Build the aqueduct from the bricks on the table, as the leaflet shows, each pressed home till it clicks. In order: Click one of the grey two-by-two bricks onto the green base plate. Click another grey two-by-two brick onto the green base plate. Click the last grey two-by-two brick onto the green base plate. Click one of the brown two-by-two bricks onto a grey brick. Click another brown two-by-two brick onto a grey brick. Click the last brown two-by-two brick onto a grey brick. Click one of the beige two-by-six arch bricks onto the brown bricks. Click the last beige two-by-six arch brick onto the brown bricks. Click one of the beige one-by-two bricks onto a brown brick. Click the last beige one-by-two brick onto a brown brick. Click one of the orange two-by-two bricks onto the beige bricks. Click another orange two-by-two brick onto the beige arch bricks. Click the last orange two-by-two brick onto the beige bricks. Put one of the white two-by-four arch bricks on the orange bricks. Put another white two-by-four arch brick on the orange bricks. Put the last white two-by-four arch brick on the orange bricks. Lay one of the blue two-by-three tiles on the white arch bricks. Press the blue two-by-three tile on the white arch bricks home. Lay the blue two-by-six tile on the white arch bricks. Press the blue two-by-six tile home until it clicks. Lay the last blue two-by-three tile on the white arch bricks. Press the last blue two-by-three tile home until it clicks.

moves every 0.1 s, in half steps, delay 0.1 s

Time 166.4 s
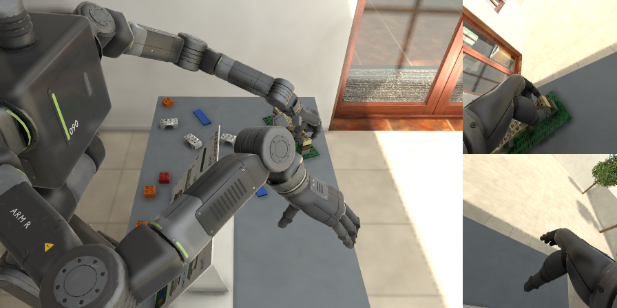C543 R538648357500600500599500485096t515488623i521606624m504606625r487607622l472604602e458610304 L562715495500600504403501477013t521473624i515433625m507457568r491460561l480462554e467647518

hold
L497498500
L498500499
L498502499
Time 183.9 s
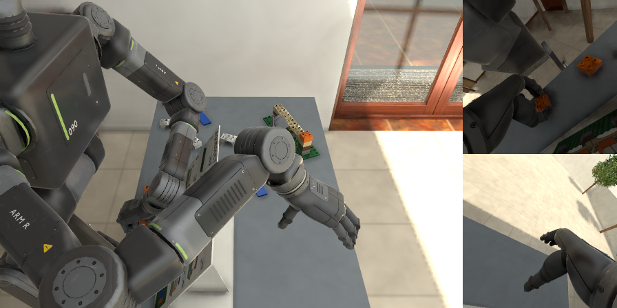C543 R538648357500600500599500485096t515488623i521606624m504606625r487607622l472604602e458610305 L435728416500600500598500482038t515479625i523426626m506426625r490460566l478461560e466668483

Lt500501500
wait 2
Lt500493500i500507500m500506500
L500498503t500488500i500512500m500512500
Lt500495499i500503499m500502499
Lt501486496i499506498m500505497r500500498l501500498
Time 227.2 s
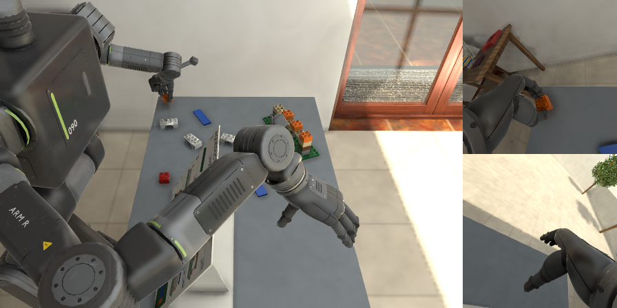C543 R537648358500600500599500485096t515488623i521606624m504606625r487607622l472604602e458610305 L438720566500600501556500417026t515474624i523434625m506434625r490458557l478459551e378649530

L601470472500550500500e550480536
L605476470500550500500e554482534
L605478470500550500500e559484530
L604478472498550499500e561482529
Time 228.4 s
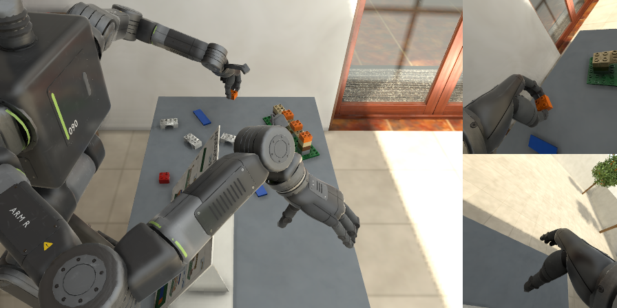C543 R537648357500600500599500485096t515488623i521606624m504606625r487607622l472604602e458610305 L503707551499600500453500412026t515474624i523434625m506434625r490457556l478458551e417637546

L604484472498550499500
L605486470498552499500
L605488470498552499500
L598496474500548497500
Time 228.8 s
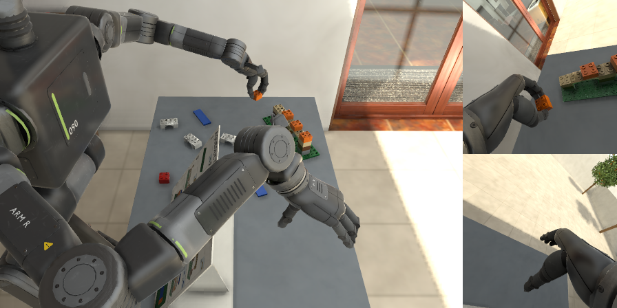C543 R538648357500600500599500485096t515488623i521606624m504606625r487607622l472604602e458610305 L528704545499600500421499438026t515474624i523434625m506434625r490457556l478458551e434641541

L584508476500546497500
L556520481500534497500
L525530489500516497500
L504528495
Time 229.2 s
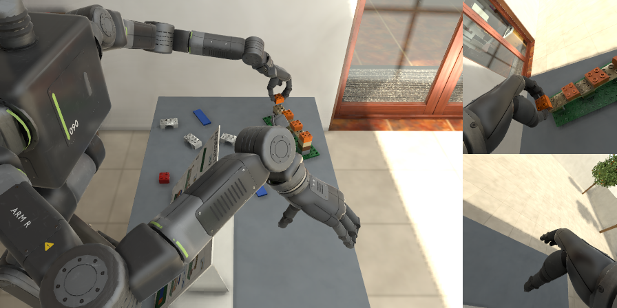C543 R538648357500600500599500485096t515488623i521606624m504606625r487607622l472604602e458610305 L543705541499600500408499462026t515474624i523434625m506434625r490457556l478458551e442645536

L495514496
L497502498
hold
hold
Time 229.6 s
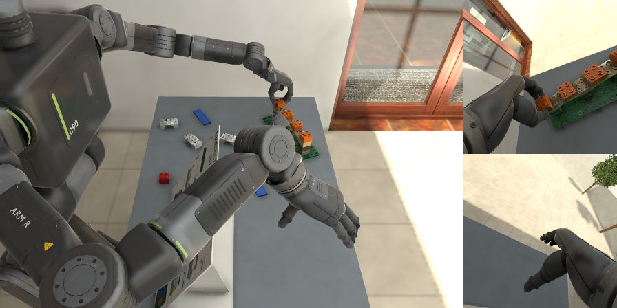C543 R537648357500600500599500485096t515488623i521606624m504606625r487607622l472604602e458610304 L544709541500600499407500463026t515474624i523434625m506434625r490457556l478458551e443647535

hold
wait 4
L498498499
L498500499
L497504498
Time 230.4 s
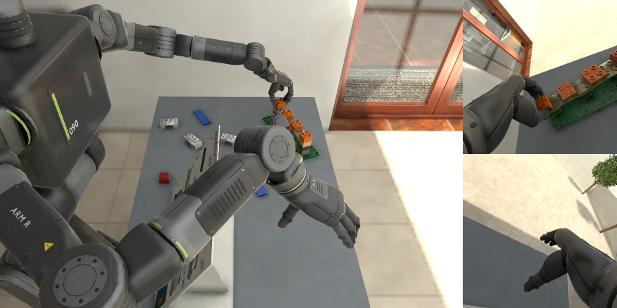C543 R538648357500600500599500485096t515488623i521606624m504606625r487607622l472604602e458610304 L544710541500600499407500463026t515474624i523434625m506434625r490457556l478458551e443648535

L497506498
L498510499
L498512499
L496516499499500502500
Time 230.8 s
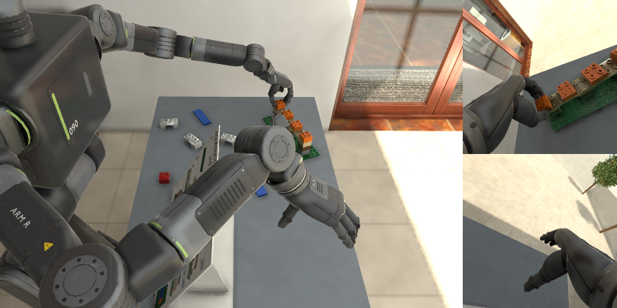C543 R537648357500600500599500485096t515488623i521606624m504606625r487607622l472604602e458610305 L544711541501600499407500463026t515475624i523434625m506434625r490457556l478458551e443648534

hold
hold
hold
L497502498t502478493i499512496m500510496
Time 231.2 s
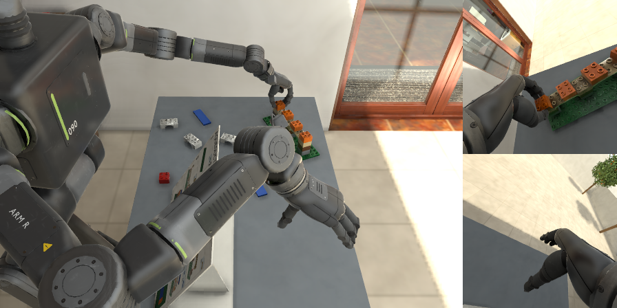C543 R537648357500600500599500485096t515488623i521606624m504606625r487607622l472604602e458610305 L544712541501600499407500463026t515475624i523434625m506434625r490457556l478458551e444649534

L497496498t501492498i500504499m500504499
Lt500501500i500499500m500499500
Lt500501500
L496496499t500501500i500498500m500498500
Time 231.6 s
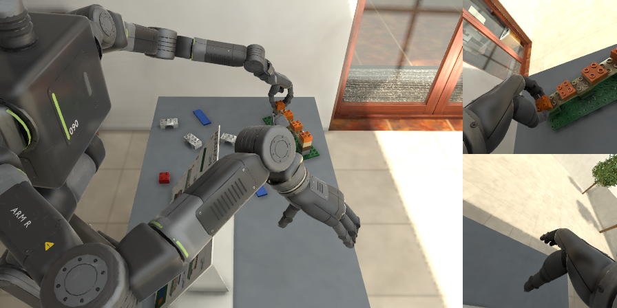C543 R538648358500600500599500485096t515488623i521606624m504606625r487607622l472604602e458610305 L544712541500600499407499463030t515477624i524432625m506432625r490457556l478458551e443648534

Lt500502500i500498500m500498500
L498496499t500505500i500493500m500494500r500501501l500501501
Lt500510500i500489500m500489500r500503503l500500503
Lt500513500i500485500m500485500r500502506l500501504
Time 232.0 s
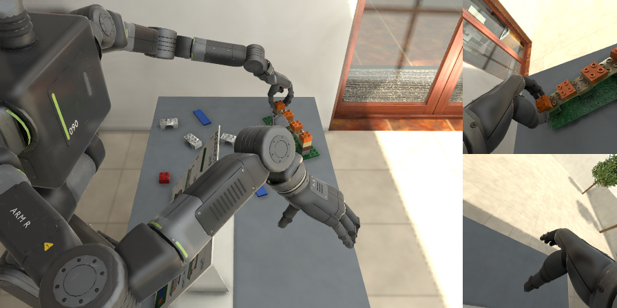C543 R538648357500600500599500485096t515488623i521606624m504606625r487607622l472604602e458610304 L544711541500600499407499463042t515482624i524425626m506426625r490459557l478459552e443648534

Ll501503504
Lr500500503l501502504
Lr500500502l501501504
L498486499r500500502l501500502
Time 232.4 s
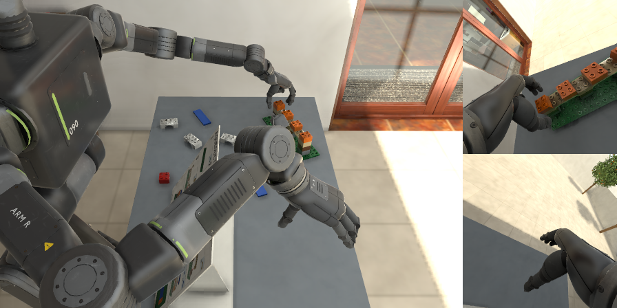C543 R538648357500600500599500485096t515488623i521606624m504606625r487607622l472604602e458610304 L544711541500600499407499463062t514492624i524415626m506415625r490460563l479461558e443648534

L497460498r500500502l500500502
L483448490501492498500r500500502l500500501
L449466468500478500500r500500502
L421492448500466500500
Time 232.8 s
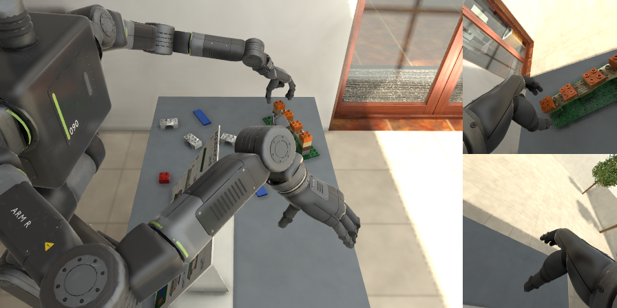C543 R538648357500600500599500485096t515488623i521606624m504606625r487607622l472604602e458610304 L540704538500600499410500456062t514492624i524415626m506415625r490460565l479461559e439645538

L409508442500462500500
L409518442500460500500
L412522441502460501500e465520497
L410526440500460503500
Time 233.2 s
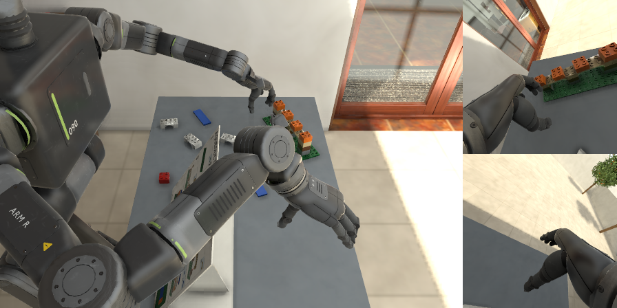C543 R537648357500600500599500485096t515488623i521606624m504606625r487607622l472604602e458610304 L523707528501600499424500436062t514492624i524415626m506415625r490460566l479461559e431646539

L412528441499460502500
L415530444499460502500
L421530448502462501500
L436532459502464501500
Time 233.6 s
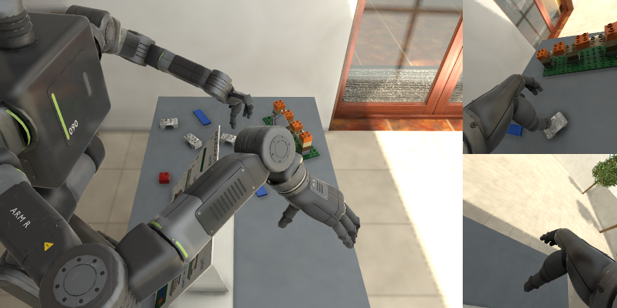C543 R538648357500600500599500485096t515488623i521606624m504606625r487607622l472604602e458610305 L504714515501600500448500415062t514492624i524415626m506415625r490460566l479461559e422656534

L460536474500472503500
L481532486500482503500
L495518494
L497504498500498500500
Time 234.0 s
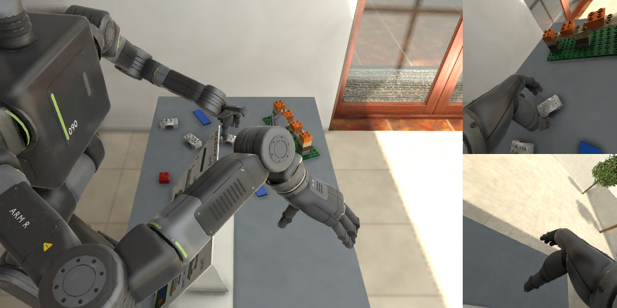C543 R538648357500600500599500485096t515488623i521606624m504606625r487607622l472604602e458610305 L498720511500600500461500408062t514492624i524415626m506415625r490460566l479461559e421663529

hold
hold
hold
L500512500t501497501i500501500m500501501
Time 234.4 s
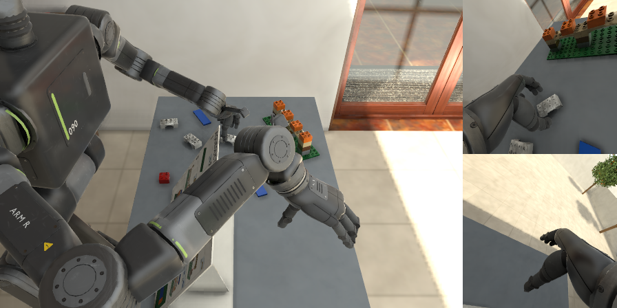C543 R537648357500600500599500485096t515488623i521606624m504606625r487607622l472604602e458610305 L498720511500600500461500408062t514492624i524415626m506415625r490460566l479461559e421663529

L500526500t501491501i500507500m500507501
L498530499t500489500i500512500m500511500
L498524499t500492499i500503500m500503499r500500499
L498512499t500501500i500501500m500502500r499500500
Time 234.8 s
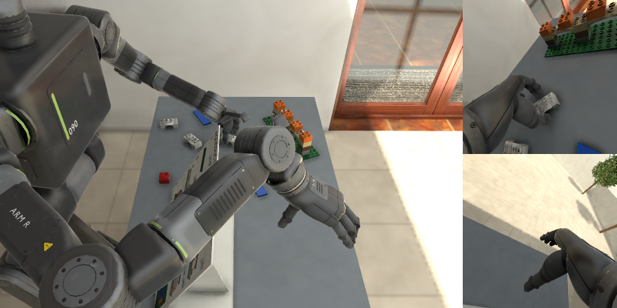C543 R538648357500600500599500485096t515488623i521606624m504606625r487607622l472604602e458610305 L498726511500600500461500408044t515482624i524423626m506423625r490460566l479461559e420665527

Lt500498500i500503500m500503500
L498498499t501491499i499508499m500507499r500500499l500500499
Lt500499500i500502500m500502500r500500501l501500500
Lt500495499i500503499m500503499r501500500
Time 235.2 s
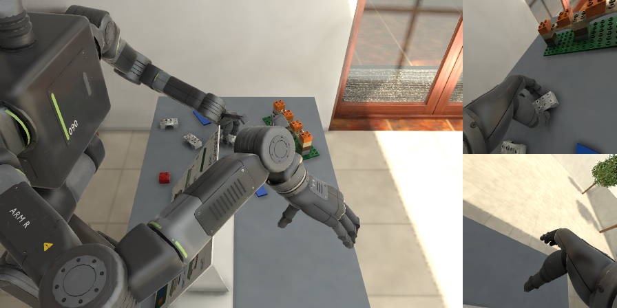C543 R537648357500600500599500485096t515488623i521606624m504606625r487607622l472604602e458610305 L498726511500600500461500408035t516477624i523427625m506427625r490460565l478461559e420665527

Lt499503500i500499500m501499500r500500501l500500501
Lt500496500i500505500m501505500
Lt500492501i500510501m500510501
Lt500490500i500511500m500511500
Lt500493499i500502499m500502499r500500499l501500499
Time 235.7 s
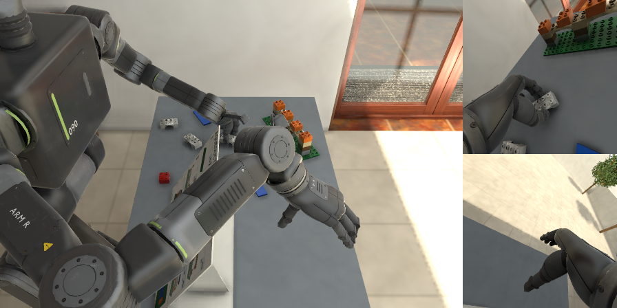C543 R537648357500600500599500485096t515488623i521606624m504606625r487607622l472604602e458610305 L498726511500600500461500408028t515475625i524432626m506432626r490460566l478461560e420665527

Lt502480494i499505497m499505496r500500497l501500497
Lt503469488i498511495m499511494
Lt503472489i498513496m499513494r500500497l501500497
L498500499t503472489i498517495m500516494r500500497l501500497
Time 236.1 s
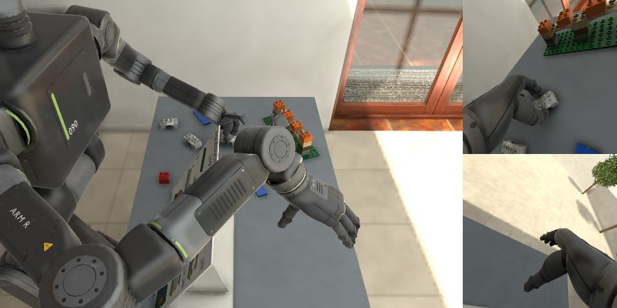C543 R538648357500600500599500485096t515488623i521606624m504606625r487607622l472604602e458610305 L498726511500600500461500408026t516472624i523431625m506431625r490460563l479461557e420665527

Lr500500497
Lr500500497l500500498
Lr500499497l500500498
hold
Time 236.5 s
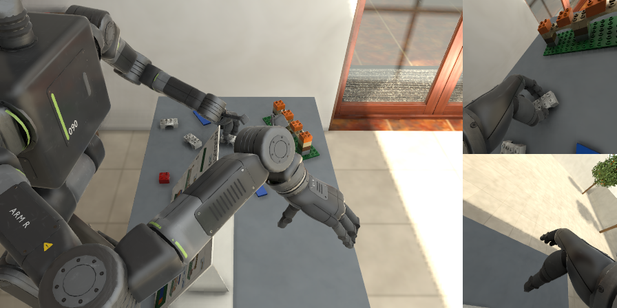C543 R537648357500600500599500485096t515488623i521606624m504606625r487607622l472604602e458610305 L498727511500600500461500408026t516473624i524432625m507432625r490460559l479461554e420665527

Lt502471489r500499498l500499498
hold
hold
L499500502r500499499l500499499
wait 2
Lt503471489r499499499l500499499
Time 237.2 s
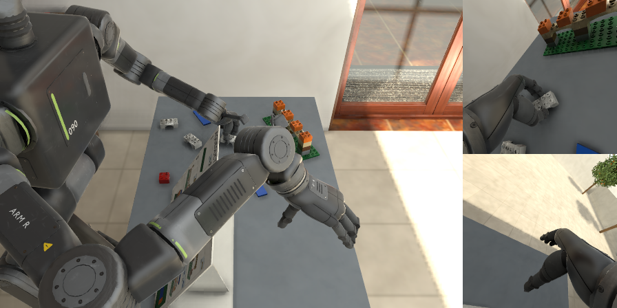C543 R537648357500600500599500485096t515488623i521606624m504606625r487607622l472604602e458610305 L498727511500600500461500408026t515473624i524432625m507432625r490458556l478458551e420665527

hold
Ll501502502
Lr500499500
hold
Ll502502502
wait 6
L498470499e506488512
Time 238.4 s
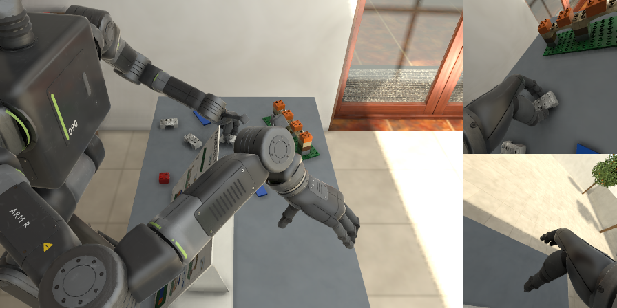C543 R537648357500600500599500485096t515488623i521606624m504606625r487607622l472604602e458610305 L498727511500600500461500408026t515473624i524432625m507432625r490457557l480462554e420665527

L504442501500502500500e512478521
L536430504500516500500e528470523
L570438509499530502500
L593446511500538500500
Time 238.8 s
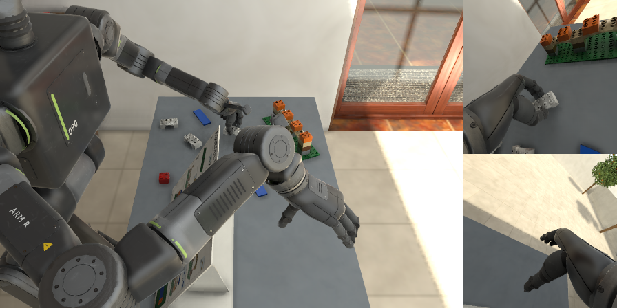C543 R537648357500600500599500485096t515488623i521606624m504606625r487607622l472604602e458610305 L506714512500600500451500413026t515473624i524432625m507432625r490457557l480462554e425659531

L601456511500538500500
L602460512500538500500
L604460513498540499500
L602464512500540497500
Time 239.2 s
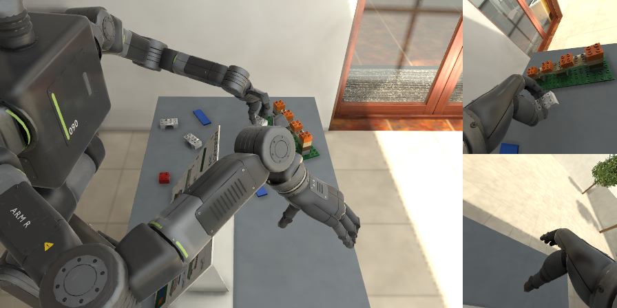C543 R538648357500600500599500485096t515488623i521606624m504606625r487607622l472604602e458610305 L525707515499600500431499427026t515473624i524432625m507432625r490457557l480462554e434656532

L602466512500540497500
L596472510500538497500
L586480510500538497500
L557500507501530498500
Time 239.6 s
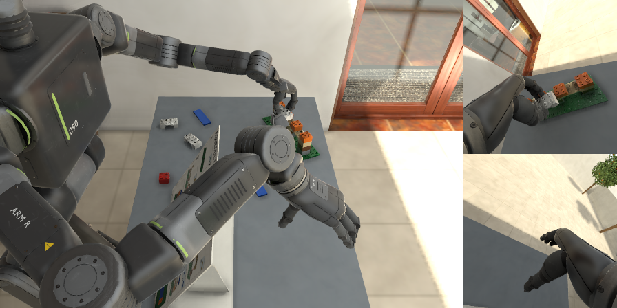C543 R538648357500600500599500485096t515488623i521606624m504606625r487607622l472604602e458610305 L546701518500600499413499450026t515473624i524432625m507432625r490457557l480462554e447653529

L530516502501522498500
L510516497
hold
hold
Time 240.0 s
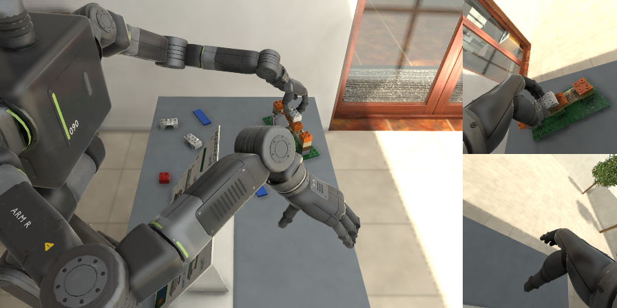C543 R538648357500600500599500485096t515488623i521606624m504606625r487607622l472604602e458610304 L553704519500600500407500462026t515473624i524432625m507432625r490457557l480462554e452652526

L497498500
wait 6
L497496498
hold
hold
hold
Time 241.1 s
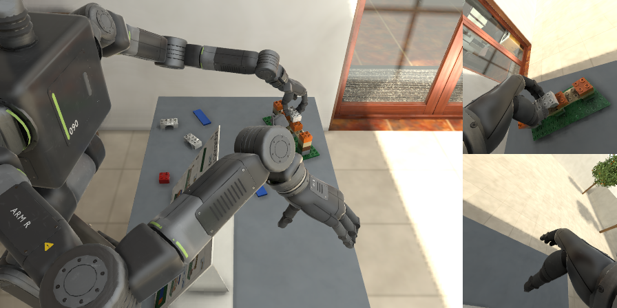C543 R538648357500600500599500485096t515488623i521606624m504606625r487607622l472604602e458610305 L552704519500600500408500462026t515473624i524432625m507432625r490457557l480462554e452652526

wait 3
L498496496
L498498496499500502500
hold
L497500498
L497500498
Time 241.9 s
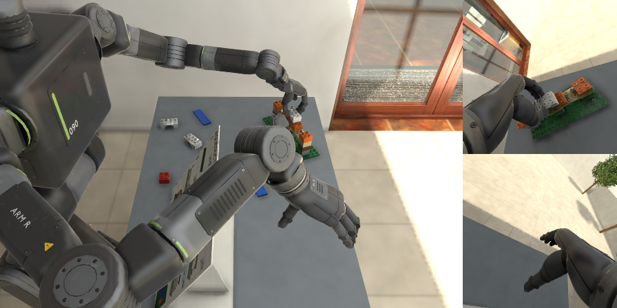C543 R538648357500600500599500485096t515488623i521606624m504606625r487607622l472604602e458610305 L552704519499600499408499462026t515473624i524432625m507432625r490457557l480462554e452652526

L497502498
L498504499
L498508499
L497510498
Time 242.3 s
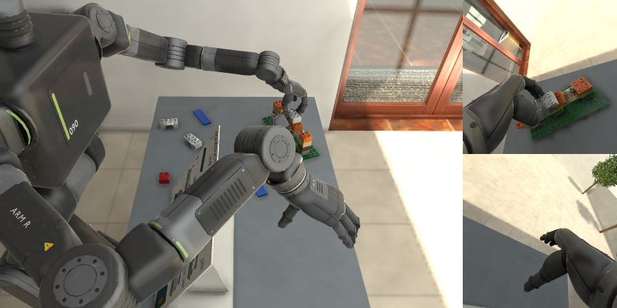C543 R538648357500600500599500485096t515488623i521606624m504606625r487607622l472604602e458610305 L552705518499600499408499462026t515473624i524432625m507432625r490457557l480462554e452653526

L497512498
L497512498
hold
hold
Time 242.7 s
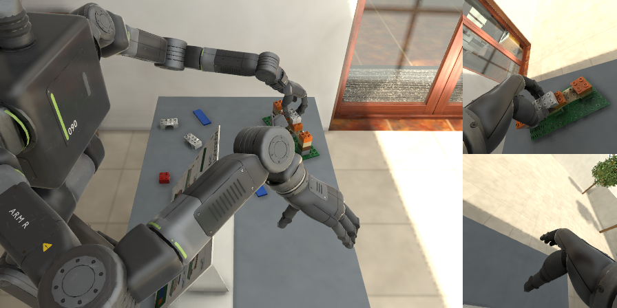C543 R537648357500600500599500485096t515488623i521606624m504606625r487607622l472604602e458610305 L552705518500600499408500462026t515473624i524432625m507432625r490457557l480462554e452653525

L496512499
hold
hold
L497510498
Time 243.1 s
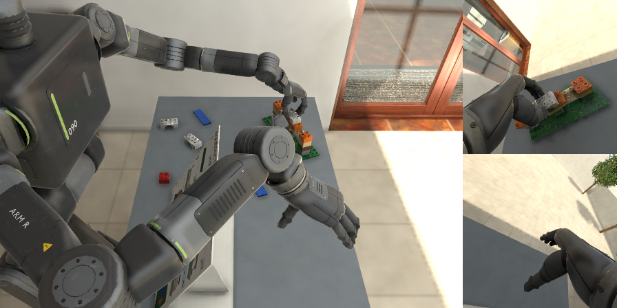C543 R537648357500600500599500485096t515488623i521606624m504606625r487607622l472604602e458610305 L552706518500600499408500462026t515473624i524433625m507432625r490457557l480462554e452653525

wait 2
L497502498t501485496i499508498m499508498l499500500
L497496498t501500500i500501500m500501500l500500501
L498496499t500501500i500499500m500499500l501500500
L497496498t500501500i500498500m500499500l501500500
Lt500501500i500498500m500498500
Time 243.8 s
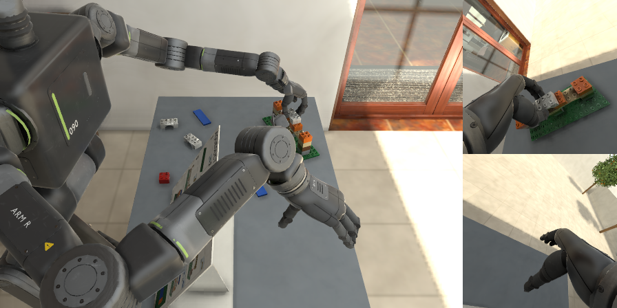C543 R538649357500600500599500485096t515488623i521606624m504606625r487607622l472604602e458610305 L553706518499600499408499462029t515475624i524432625m507431625r490457556l479462554e452653525

Lt500502500i500497500m500497500
Lt500509500i500492500m500491500r500502503l500500501
Lt500513500i500486500m500486500r500503504l500500502
Lt500513500i500487500m499488500r500502506l500499504
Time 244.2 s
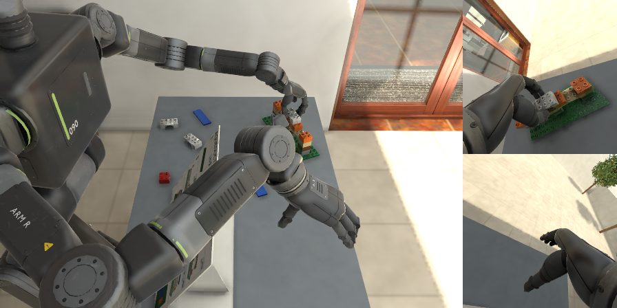C543 R538648357500600500599500485096t515488623i521606624m504606625r487607622l472604602e458610304 L552706518499600499408499462042t515481624i524425625m507424625r490459558l479462554e452653525

L497492500i500493500
L494472498r500501503e498486513
L484454498500498500500r500500502l500500501
L450462494500494500500r500500502l500500501
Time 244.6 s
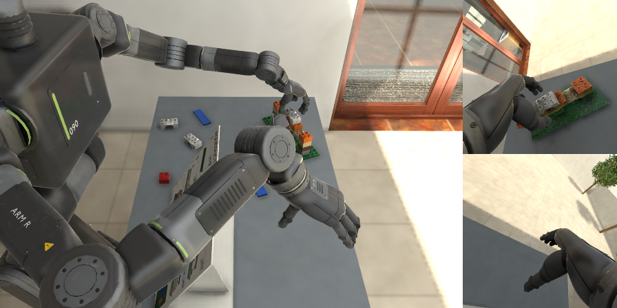C543 R538648357500600500599500485096t515488623i521606624m504606625r487607622l472604602e458610305 L552702518499600499408499462061t515491624i524415625m506415625r490460563l479462558e451651528

L414488490500492500500
L397506490500490500500r500500502l500499501
L394512490500488500500
L395516488500488500500
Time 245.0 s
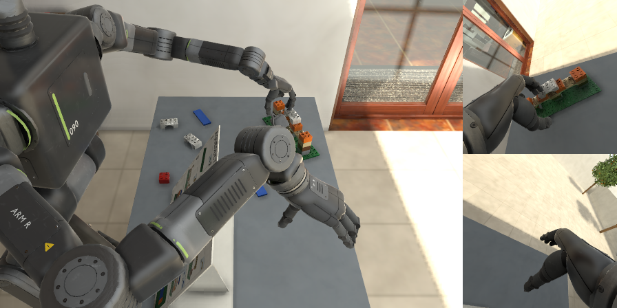C543 R538648357500600500599500485096t515488623i521606624m504606625r487607622l472604602e458610304 L537700517500600500410500457062t515492624i524415625m506415625r490460565l478461559e440648535

L396518487500490500500
L396518487499490502500l501500500e441462534
L395518488499488502500e446458530
L395520488500488500500
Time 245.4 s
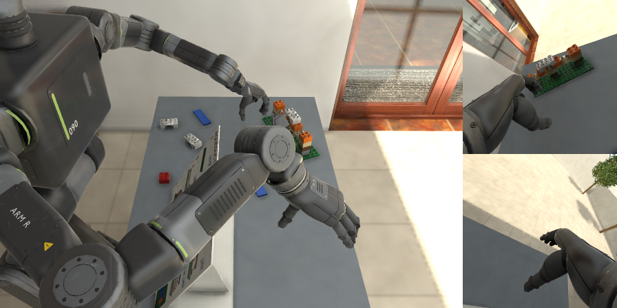C543 R538648357500600500599500485096t515488623i521606624m504606625r487607622l472604602e458610305 L515704514500600499414500450062t515492624i524415625m506415625r490460566l478461559e426642543

L395520488502490501500
L395520488500490503500
L395522488499488502500
L398524488500488500500e442490502
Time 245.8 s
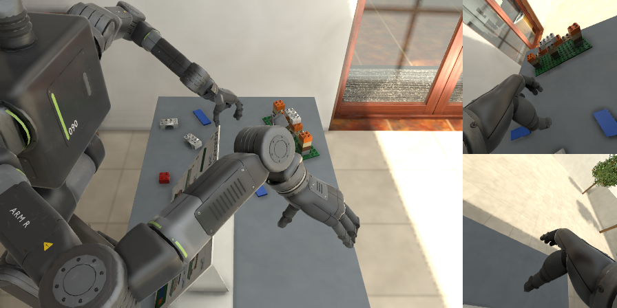C543 R537648357500600500599500485096t515488623i521606624m504606625r487607622l472604602e458610305 L493708512500600500418500443062t515492624i524415625m506415625r490460566l479461559e415635547

L401524487502490501500e442496498
L407526489502490501500e440504491
L421528490500490500500e442512488
L446530493500492500500
